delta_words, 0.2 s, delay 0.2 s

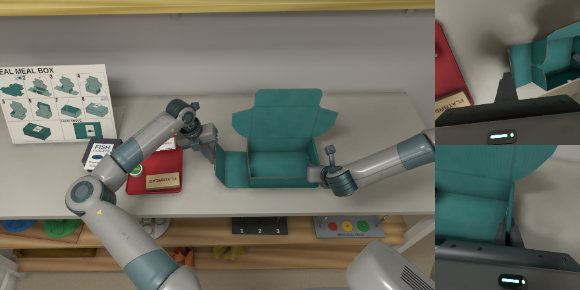R 339 944 613, 0 74 67, 100 0 0, 9. L -29 904 623, 35 94 0, 94 -35 0, 0. Base. Camera 972, -1 80 61, 100 1 0

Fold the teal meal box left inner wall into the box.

R right 1 down 5 away 1 tipaway 0 close 2 L right 49 up 28 tipleft 18 B500500500
